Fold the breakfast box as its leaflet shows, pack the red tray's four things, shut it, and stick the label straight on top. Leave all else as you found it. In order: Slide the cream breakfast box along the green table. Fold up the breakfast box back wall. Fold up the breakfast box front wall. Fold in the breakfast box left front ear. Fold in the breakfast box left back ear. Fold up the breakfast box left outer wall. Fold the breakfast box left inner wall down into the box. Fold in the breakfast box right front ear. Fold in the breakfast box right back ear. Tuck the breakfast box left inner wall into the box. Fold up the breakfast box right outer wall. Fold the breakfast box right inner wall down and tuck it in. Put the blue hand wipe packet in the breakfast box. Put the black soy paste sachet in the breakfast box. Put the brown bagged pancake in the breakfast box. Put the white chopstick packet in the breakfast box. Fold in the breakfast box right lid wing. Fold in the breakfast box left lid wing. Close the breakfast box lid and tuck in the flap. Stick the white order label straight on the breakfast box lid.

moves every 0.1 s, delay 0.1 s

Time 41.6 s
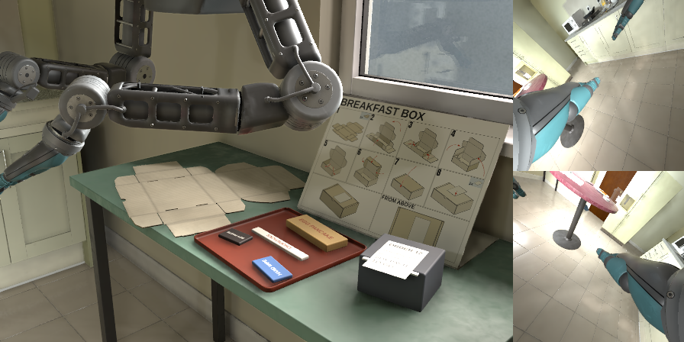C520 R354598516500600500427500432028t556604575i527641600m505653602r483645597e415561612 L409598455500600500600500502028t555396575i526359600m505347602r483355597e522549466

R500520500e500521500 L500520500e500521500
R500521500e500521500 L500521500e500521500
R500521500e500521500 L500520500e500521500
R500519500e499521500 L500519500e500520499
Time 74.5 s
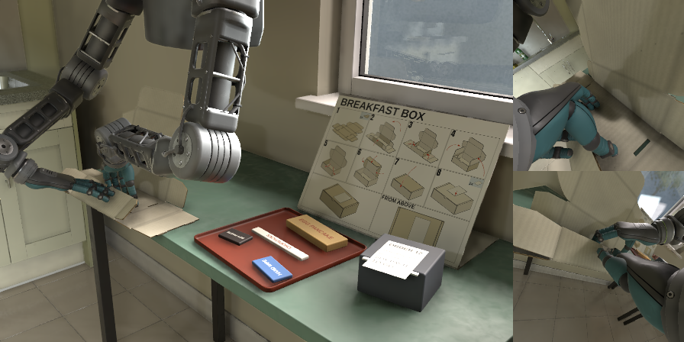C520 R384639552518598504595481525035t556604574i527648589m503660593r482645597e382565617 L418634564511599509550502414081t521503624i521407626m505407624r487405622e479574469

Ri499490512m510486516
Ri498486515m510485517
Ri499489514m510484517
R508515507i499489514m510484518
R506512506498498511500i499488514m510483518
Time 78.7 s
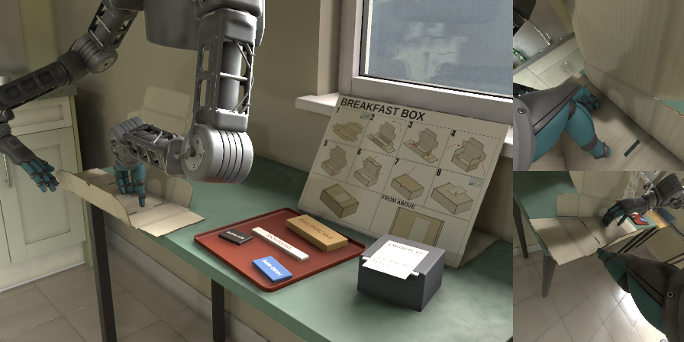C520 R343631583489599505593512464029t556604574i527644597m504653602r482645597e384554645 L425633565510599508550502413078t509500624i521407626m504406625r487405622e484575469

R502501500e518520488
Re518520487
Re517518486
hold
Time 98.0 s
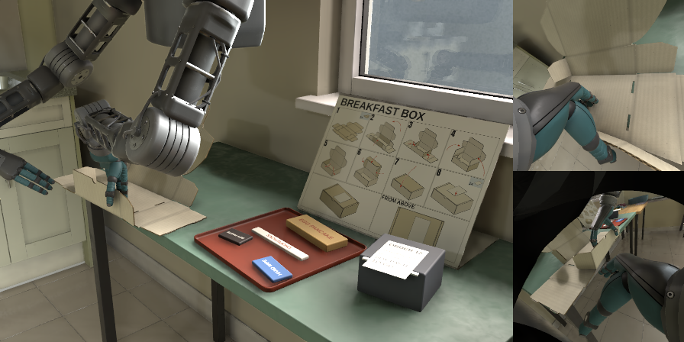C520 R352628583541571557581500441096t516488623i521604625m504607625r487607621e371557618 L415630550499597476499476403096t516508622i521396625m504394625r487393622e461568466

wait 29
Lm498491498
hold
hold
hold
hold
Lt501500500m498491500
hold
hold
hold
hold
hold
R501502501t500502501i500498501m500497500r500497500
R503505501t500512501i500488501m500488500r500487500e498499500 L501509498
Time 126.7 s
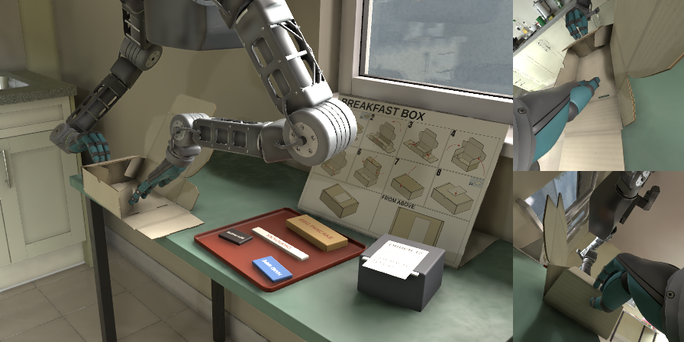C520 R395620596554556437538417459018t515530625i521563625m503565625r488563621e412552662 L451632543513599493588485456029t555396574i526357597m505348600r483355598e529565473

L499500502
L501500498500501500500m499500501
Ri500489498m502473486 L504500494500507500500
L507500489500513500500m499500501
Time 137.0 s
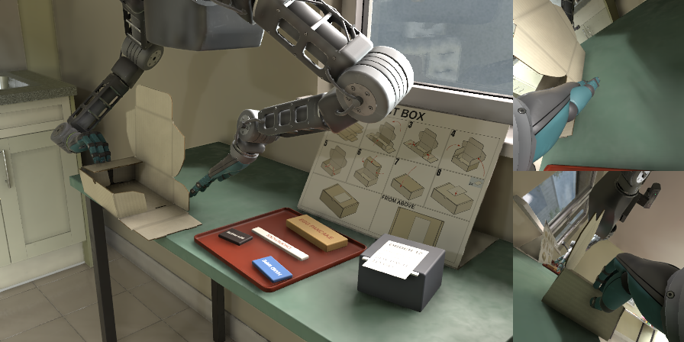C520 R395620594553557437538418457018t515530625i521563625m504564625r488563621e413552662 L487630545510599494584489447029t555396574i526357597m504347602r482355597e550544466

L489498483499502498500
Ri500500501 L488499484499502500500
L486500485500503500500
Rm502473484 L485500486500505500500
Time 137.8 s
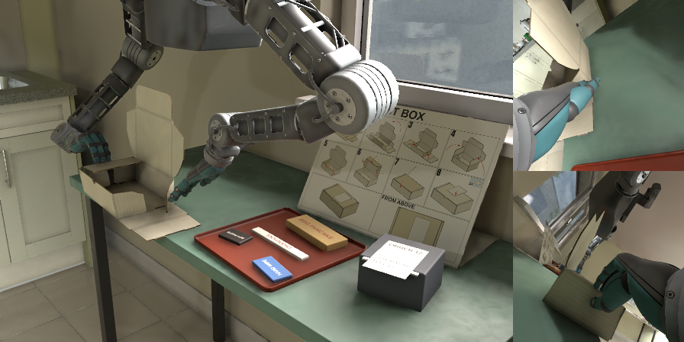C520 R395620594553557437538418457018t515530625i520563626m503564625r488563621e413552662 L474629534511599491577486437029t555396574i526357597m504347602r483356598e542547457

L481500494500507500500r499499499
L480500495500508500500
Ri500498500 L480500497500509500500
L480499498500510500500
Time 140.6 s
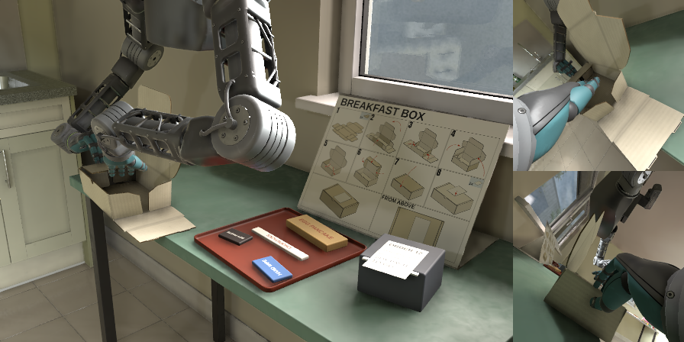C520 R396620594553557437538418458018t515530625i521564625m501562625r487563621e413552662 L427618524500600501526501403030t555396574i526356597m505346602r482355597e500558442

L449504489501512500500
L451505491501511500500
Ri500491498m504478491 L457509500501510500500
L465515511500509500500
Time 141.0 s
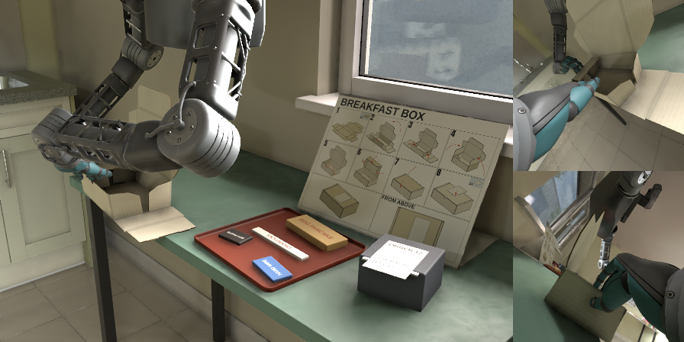C520 R396620594553557437538418458018t515530625i521564625m501562625r487563621e413552662 L405620520500600503509503400030t555396574i526356597m505346602r482355597e480561445

Rm504479491 L473522524500508500500
L479524532500507501500
L486517533500505501500
L494507529500503500500
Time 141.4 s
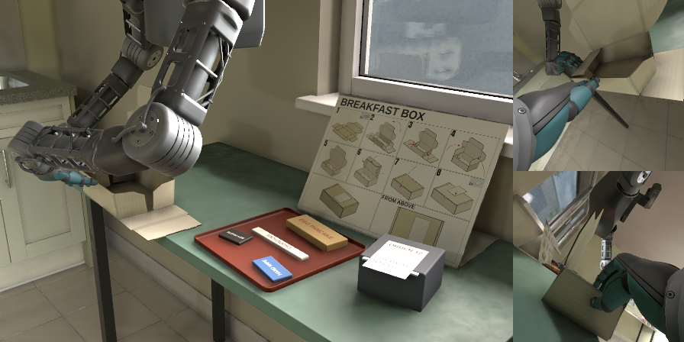C520 R395620594552557436538418458018t515530625i522564626m505563625r488563621e413552662 L393629531500600504497504400030t555396574i526356597m505346602r482355597e463564456

Ri499490497 L500501522
L504498516i501500499
L507498512
Ri499490497m500479491 L508499508
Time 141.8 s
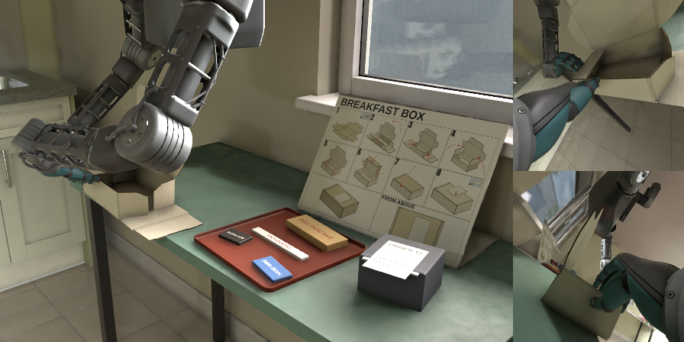C520 R395620594552557436537418457018t515530625i522564626m505563625r488563621e414552662 L392629539500600504496504400028t555396574i524359600m505346602r482355597e459566463

L506500504i504496496
L503500500
Rm498480491 L499499494499500500500i504495495
L500495490498498500500i504496495
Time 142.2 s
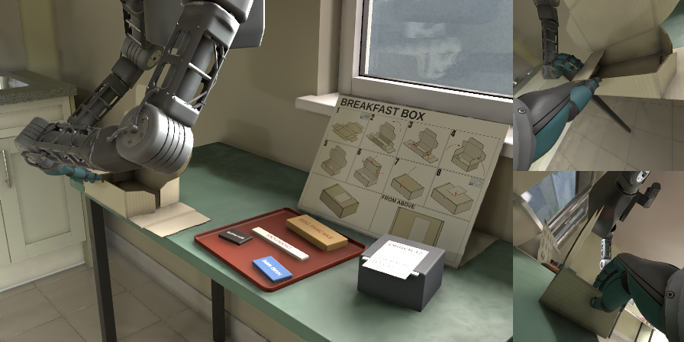C520 R395620594552557436537418457018t515530625i522563625m507563625r488563621e414552662 L392629540500600504496504400029t555396574i526358598m505346602r482355597e459566463

L511484489496493500500
Ri499490497 L521474491493489500500i501500500
L525474494493489500500i499501501
L519480496495492500500
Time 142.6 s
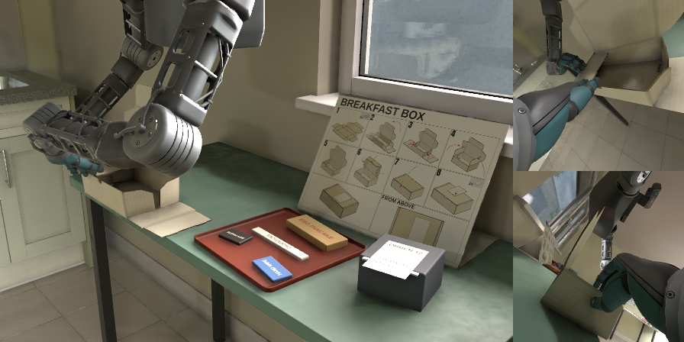C520 R396620594553557437538418458017t515530625i521563625m504562625r488563621e413552662 L398621537500600496508496400030t555396574i529355595m505346602r482355597e463565458

Rm501481492 L511489498497496499500
Li499500501
L501500500500500500500
hold
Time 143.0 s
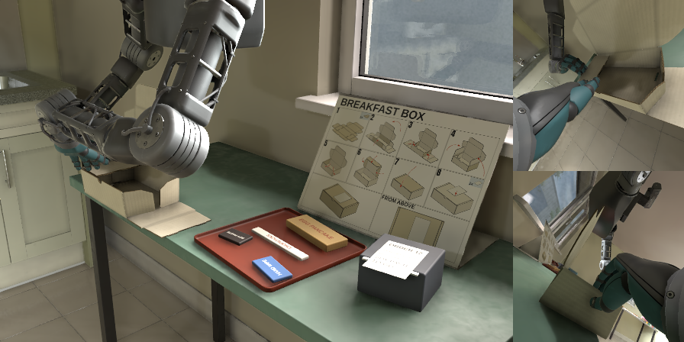C520 R395620594552557437538418457017t515530625i521563625m507562625r488563621e413552662 L401617536501600493513493401030t555396574i527356596m505346602r482355597e466565455

Rm498482493 L503500501
Ri499490498 L508499507499497499500
L515498516498493499500
L524497527497489499500
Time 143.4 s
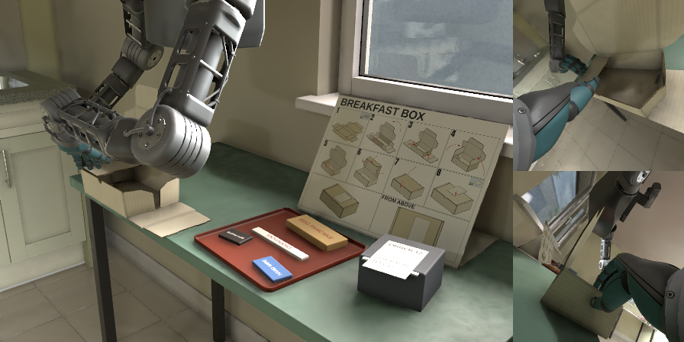C520 R395620594552557437538418457018t515530625i521564626m505563625r488563621e413552662 L403617538502600492516492402030t555396574i527356597m505346602r482355597e467565456

Rm500482493 L530496534497486499500
L530498534497485499500
Ri500489497 L527501528497487499500
R504510499 L523506519498490500500
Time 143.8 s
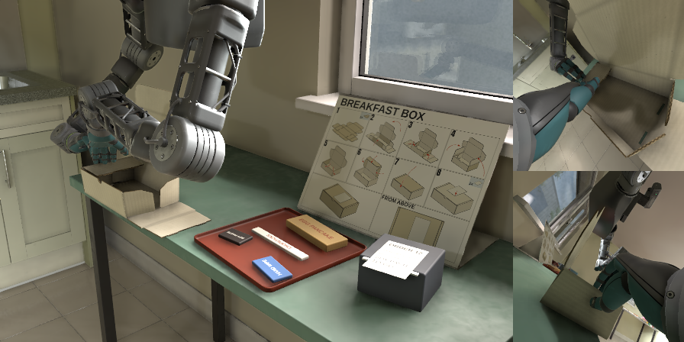C520 R395620594553557437538418457018t515530625i520564626m505563625r488563621e413552662 L416616554505599487537486408030t555396574i527356597m505346602r482355597e474572465

R504509499m500482493 L519511512500493500500
R504506499i500489496m500483493 L514515507500495500500
R503502499 L509517506500496500500
R503499500 L503518506
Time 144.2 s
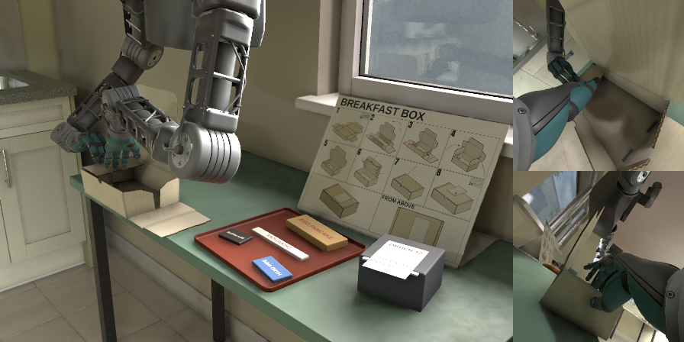C520 R396619594553558437538418457015t515530625i521561625m505560624r488563621e413552663 L422621558506599487545486412030t555396574i527356597m505346601r482355597e479574468

R502497501i500494498m499488495 L499519506m500501501
R501497501i500498500m499493497 L496517505
R500497501i500501501m500497499 L497512505
R499498500i500505502m500500499 L498507502m502503504
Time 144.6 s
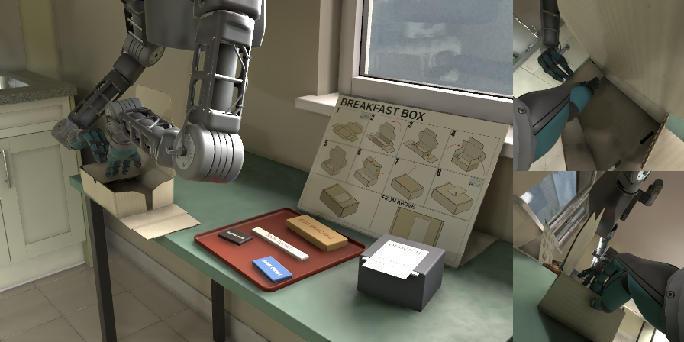C520 R396618594552559438538419455009t514529625i521554623m503552621r488563621e414550664 L421627560506599488546487412031t555396574i527356597m503345599r482355597e480575471

Rt501503499i500507502m500502500
R500499500i500507502m500504501 L500502500m502504505
Rt501503499m500510504 Lm502503504
Rm501510504
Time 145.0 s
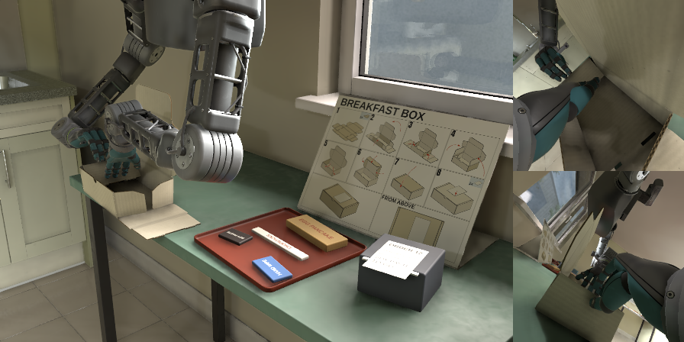C520 R396617594552559438538419455013t515529624i521562625m503554622r488563621e414549665 L421628560506599489546487412030t555396574i527356597m504345601r482355597e479575471

R500501501499501499500 L499502500499501499500m501502502
R499501502t500503500 L497503501499502499500m501503503
R498502504498502499500 L494505502499503499500m501502502
R498502505498503498500 L492506503499505499500m501503503
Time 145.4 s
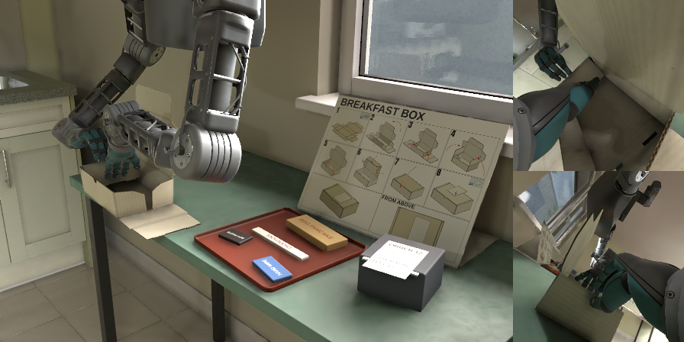C520 R396617595551557436536418456016t515532624i521563626m504563625r488563621e415550665 L420629561506599489544487411030t555396574i527356597m505346602r482355597e478575472

R499501505498503498500t500499500 L492505504499505499500m500503503
R499501504498502499500 L492505504499504500500
R499501502t500498500 L492503506499503500500
L493501507m499501501
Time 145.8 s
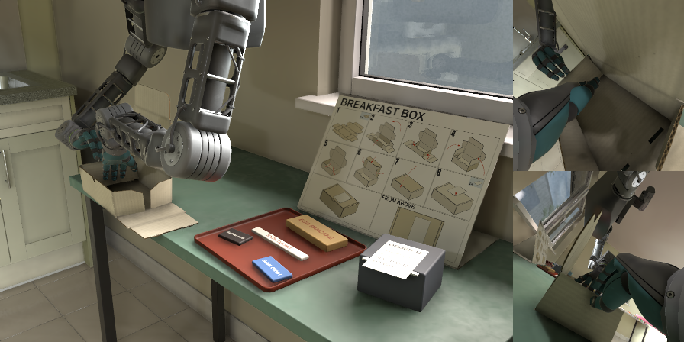C520 R395618596550555433533416457016t515531624i521563626m504563625r488563621e416550664 L416631562505599488538487409029t555396574i527356597m506348604r482355597e474575473

L493500508
L494500508
L494499508m498497497
Rt499499500 L493498509m498496495
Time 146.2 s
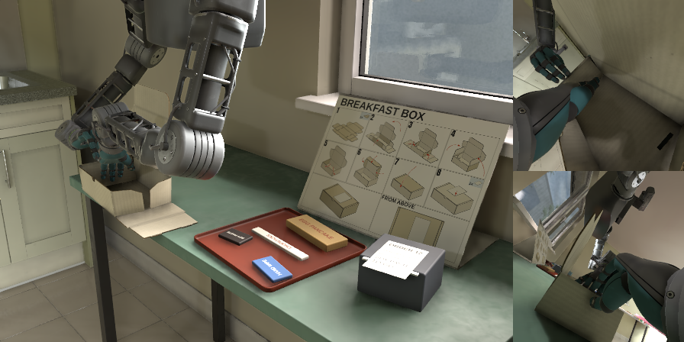C520 R395618596550555433533416457017t515531624i521563626m504563625r488563621e415550664 L414631565505599487538486408027t555396574i527356597m506352607r482355597e471575476

L493498509m498495495
L493499509m498494493r500499499
L494499509m497492491r500499498
R503503497t500502500 L494500509m496491491r500499498
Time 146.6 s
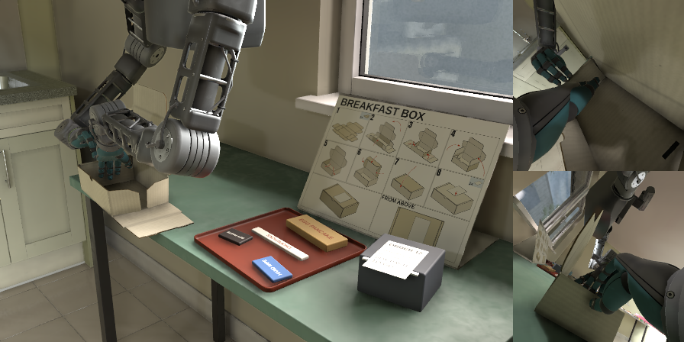C520 R394617597550555433534417456020t515528624i521563626m504563625r488563621e415550664 L411630568505599488538487408025t555396574i527356597m506355610r483358601e469575479

R503505496t500504500 L495500508m496488488
R504506495t501507500 Lm496487487r499496496
R506508495t501509499 Lm495487487r499494494
R506510494t501508499 Lm495487486r499494493
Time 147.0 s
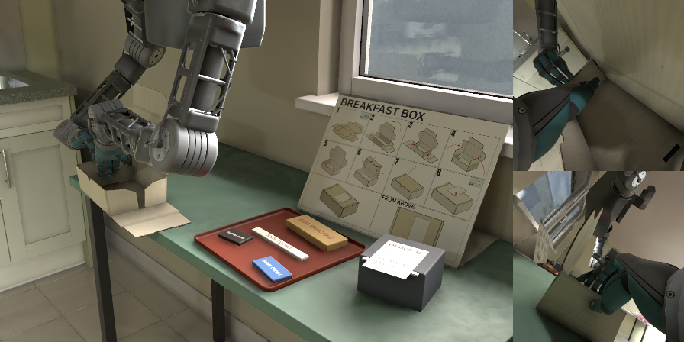C520 R393618598550556434534417455021t514527625i521563626m504563625r488563621e415550664 L410630569504599488538487408025t555396574i527356597m506356611r483359601e468575480

R506511493t502507499 Lr499495494
R507511492 Lm494486484r499495494
R507510493t503505500 Lr499494493
R507508494 Lm495485482r499494493
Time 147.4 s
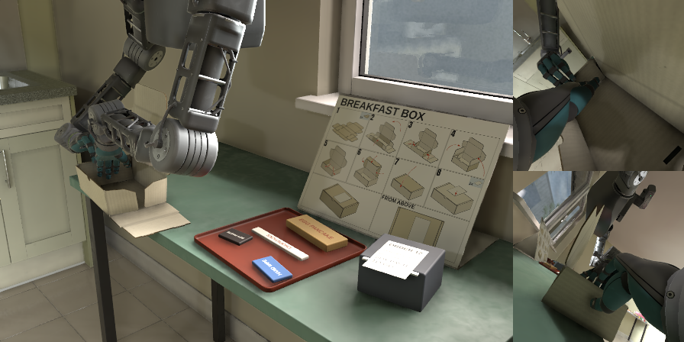C520 R393622598549556434534417455021t514528625i521565626m504564626r487565622e415552662 L410631569505599488538487408026t555396574i527356597m505353609r483357599e468575480

R506505494t503508499i500498499 Lm495485480r499495493
Rt503508499i500497499m500498499r500497499 Lm495485479
Rt504508499i500496499r500496499 Lm495485478
Ri500495499m500497499r500495499 Lm495485477r499497496
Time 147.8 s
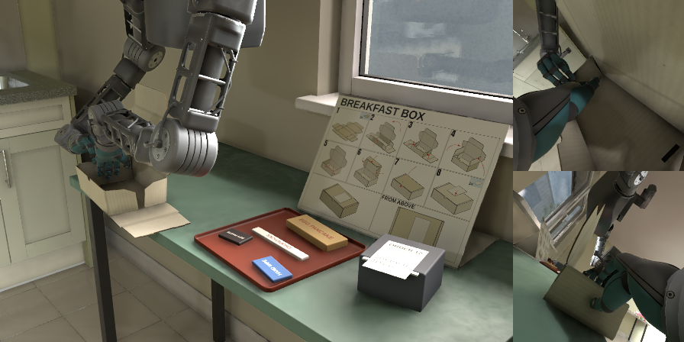C520 R393622598549556434534417455022t514528625i521566626m504565626r487566622e414553662 L411631569505599487538486408028t555396574i527356597m504350607r482354595e468575480

Rt503510498 Lm495485478r499499499
Ri500494498 Lm496485477
Rt503511497i500494498r501495499
Rt503512497i500493498m500497499 Lr500498498
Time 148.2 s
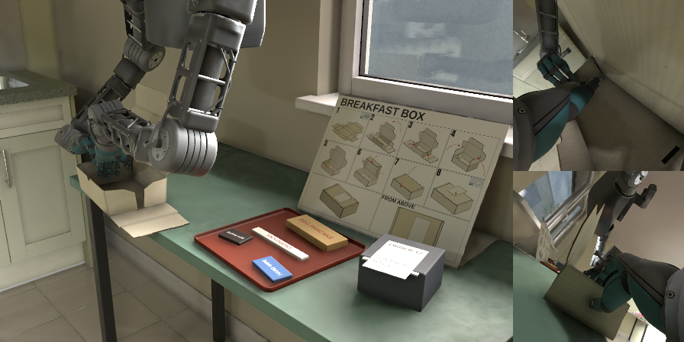C520 R394622598550556434535417455022t515527625i521565626m504564626r487565622e414553662 L411631569505599487537486408029t555396574i527356597m503349604r482353594e467575481

R506501494t503513497r501495498 L499498503m497486477
R506498494 L501498500m497486477r500499500
R505494495t503515497i499493499 L504498497m497486477r500502502
R503491496498500498500t503516496e500495503 L505497495m497490482
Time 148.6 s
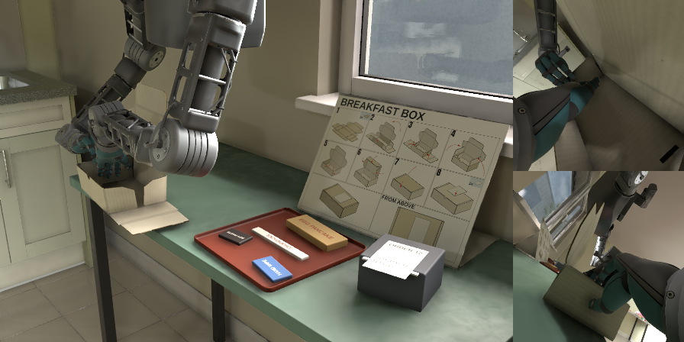C520 R394621597550556434534417455022t515526625i522564625m504562625r488563621e415552662 L412631568506599486537485408031t555396574i527356597m504345600r482351593e468575480

R503491496t502517496 L506498493m498492484
R502492497t502518496m499500500 L507500491m499494488r500499498
Rt502517496r500499500 L508502491m500497492r500499498
Rt501516496i499494498m500501500r499500500 L507502492m501498494r500498497
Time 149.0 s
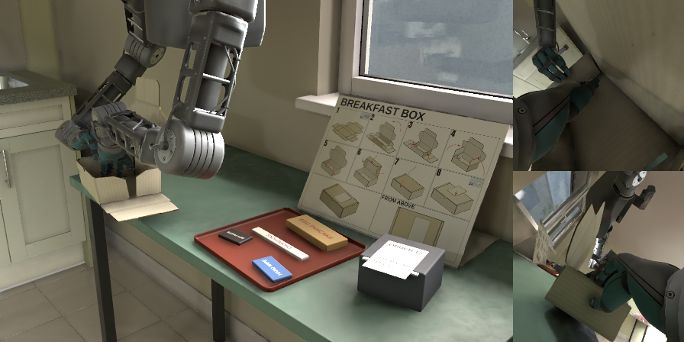C520 R395618596550555434534417456017t517531625i521563626m504562625r488561621e415550664 L414631564505599487538486408034t555396574i527356597m501337589r482357600e471575476

L502501497m502500496r500498497
Rt500510497 L498500502m503506508r500498497
Rt500508497r500499500 L495499507m503508512
Ri500493498r501500500 L494499508m502508513
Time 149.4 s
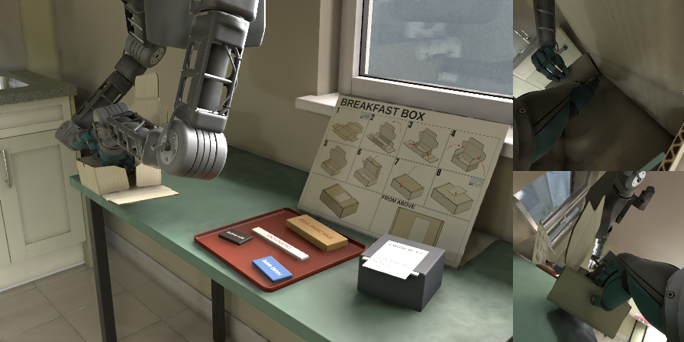C520 R395618596550555433533416456013t516535624i520564626m504563625r487563621e415550664 L415631564505599487538486408033t555396574i527356597m503340592r483358601e472575475

Rt500507497 L494500508m501506509
L494500508
Rt500507498i500494498 L494500509m500502502
Rt501508498 L494499509m500501500
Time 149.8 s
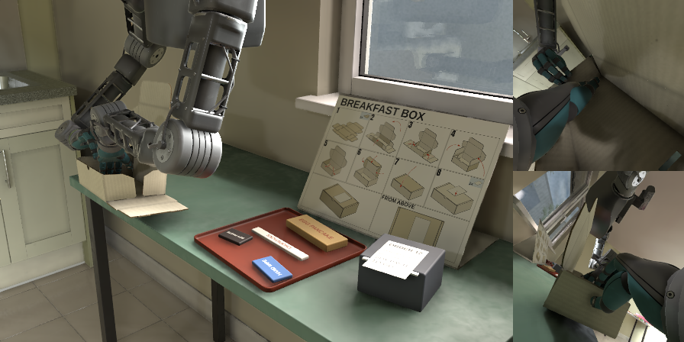C520 R395618596550555434533417456016t515532624i521563626m504563625r488564622e415550664 L412631567505599488538487408028t555396574i527356597m505350606r483358601e470575478

Rt501509498r500498499 L494499509m499499499
Ri500495498r500497499 L494499509m499496496
L494499508m498494494
R502501498i501496498r500499500 L495499506m497493493
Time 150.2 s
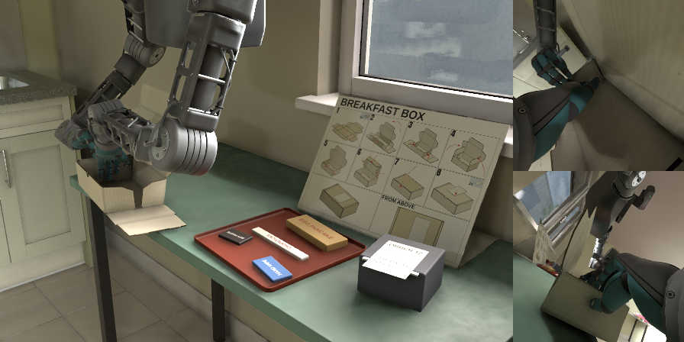C520 R394618597550556434533417456020t515527625i521561625m504563625r488563621e415550664 L410631570505599487538486408025t555396574i527356597m507355611r483360604e467575481

R503504497t502514497r500501500 Lm497491492r499494493
R503507497t502515497i500497499 Lm496490491r499494492
R503508497 L498498503m496490489r499493491
R503509497 Lm495488486r498493491
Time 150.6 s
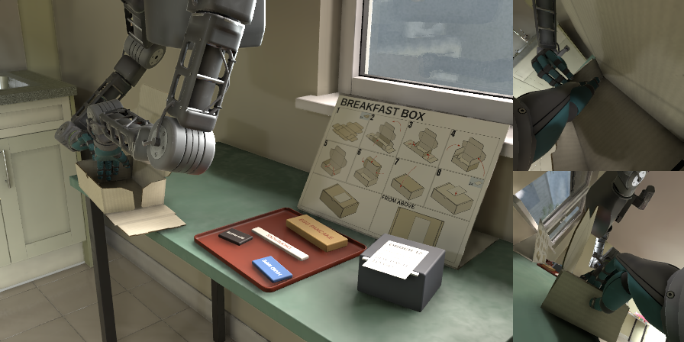C520 R394619597550555433533417456019t515529625i522563625m504564625r488564621e415551663 L410631570506599486537485408026t555396574i527356597m506355611r483360603e466575482

R504510498t501513496i500495499m500499500 Lm495487485r498493490
R504510497i500494499 Lr498494491
R504510497i500492499 Lm495487484r498494490
R505509496t500508498i499490498m501495499r500495499 Lm495487484r498493489
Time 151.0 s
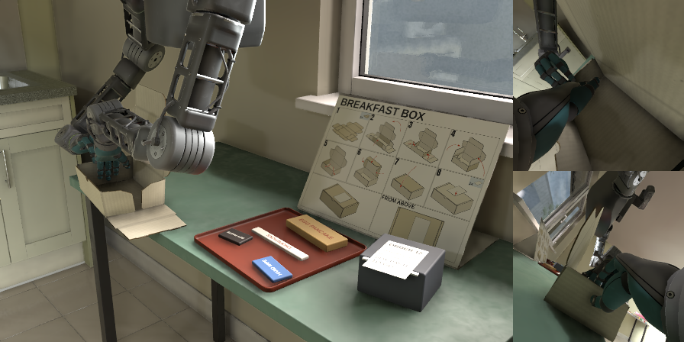C520 R394622597550555433533417456018t516535623i522568626m504567627r487568622e414553662 L410631570506599485537484409026t555396574i527356597m505353610r483359602e466575483

Rt500506499i499488497m501494498 Lr498493489
Rt500504500i499486497m501493498r500492499 Lm495487483r498492488
Rt500503500i499485496m500492497r500491498 Lm495487483
Rt500502501i499484496m500491497r501490498 Lm495486481r498490486
